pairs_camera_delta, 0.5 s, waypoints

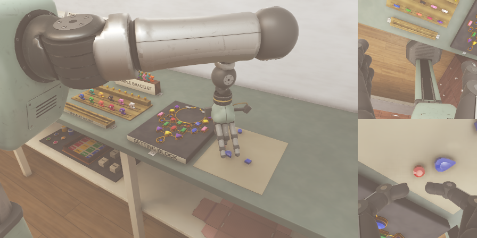R 146 74 934, 3 88 47, 16 46 -87, 20, tips 0 -20 129, 23 102 129, 0 18 130, -23 102 129. L -372 -462 935, 1 85 52, 94 17 -29, 126, tips 0 76 145, 23 -74 147, 0 -74 147, -23 -74 147. Base. Camera 589, -1 -85 -53

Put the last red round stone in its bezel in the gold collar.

R: position x=+9 y=+16 z=+4 rotation rx=+0.1 ry=+4.6 rz=+3.4 thumb thumb_x=+0 thumb_y=+0 thumb_z=+0 index index_x=+0 index_y=+0 index_z=+0 middle middle_x=+0 middle_y=+0 middle_z=+0 ring ring_x=+0 ring_y=-1 ring_z=+1 | L: position x=+0 y=+0 z=+0 rotation rx=+0.0 ry=+0.0 rz=-0.1 | base forward=+0 left=+0 turn_left=+0.0
